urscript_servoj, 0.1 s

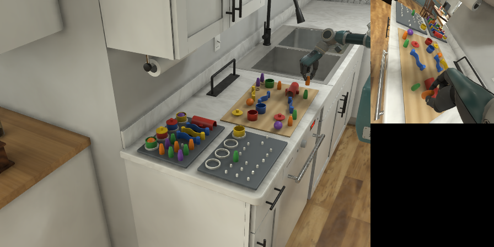R joints 37 92 -43 82 127 -67 -69, 441 -496 105, 1 0 -100, 64 77 1, 5, tips 15 31 124, 16 59 125, 7 44 67, -10 41 59, -21 40 54. Torso joints 736. Base. Camera -31 1332 955, 48 -71 -52, -84 -53 -5
servoj([0.6426, 1.6118, -0.7422, 1.4269, 2.2131, -1.1752, -1.2022])
rq_move(241)
set_thumb([0.015, 0.031, 0.124])
set_index([0.016, 0.059, 0.125])
set_middle([0.007, 0.044, 0.067])
set_ring([-0.010, 0.041, 0.059])
set_little([-0.021, 0.040, 0.054])
set_torso([0.736])
set_base([0.000, 0.000, 0.0000])

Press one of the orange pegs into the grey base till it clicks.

servoj([0.6229, 1.6582, -0.7515, 1.6372, 2.1885, -1.0496, -1.0580])
rq_move(255)
set_thumb([0.016, 0.042, 0.121])
set_index([0.017, 0.049, 0.122])
set_middle([0.007, 0.044, 0.064])
set_ring([-0.010, 0.041, 0.057])
set_little([-0.021, 0.041, 0.052])
set_base([0.000, 0.000, 0.0001])
